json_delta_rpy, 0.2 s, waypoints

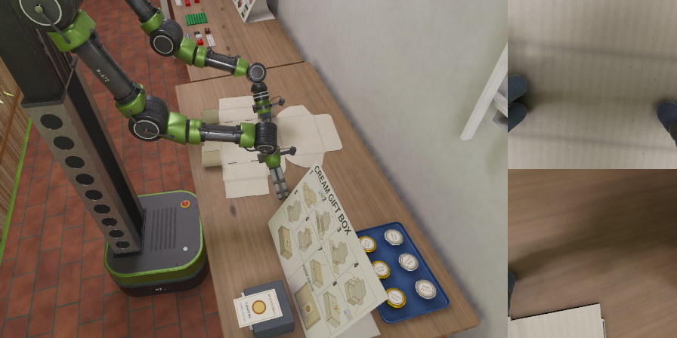R 579 -261 39, 20 -30 -93, -2 -95 30, 126, tips 0 -71 148, 12 74 147, -12 74 147. L 586 49 19, 16 2 -99, -1 -100 -2, 101, tips 0 60 145, 12 -57 147, -12 -59 146. Base. Camera 427 -1092 1052, 5 67 -74, 99 -12 -4

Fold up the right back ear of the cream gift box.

{"right": {"position": {"x": 0.7, "y": -0.9, "z": 2.5}, "rotation": {"roll": 7.9, "pitch": 0.1, "yaw": 0.0}, "thumb": {"thumb_x": 0.0, "thumb_y": -8.6, "thumb_z": -4.0}, "index": {"index_x": 0.0, "index_y": -0.1, "index_z": 0.1}, "middle": {"middle_x": 0.0, "middle_y": -0.1, "middle_z": 0.1}}, "left": {"position": {"x": -1.4, "y": 1.0, "z": -11.6}, "rotation": {"roll": -1.0, "pitch": -0.4, "yaw": -0.4}, "grip": 0.68, "thumb": {"thumb_x": 0.0, "thumb_y": -0.6, "thumb_z": 0.3}, "index": {"index_x": 0.0, "index_y": -0.4, "index_z": -0.1}, "middle": {"middle_x": 0.0, "middle_y": 7.1, "middle_z": 2.4}}, "base": {"forward": 0.0, "left": 0.2, "turn_left": 0.0}}
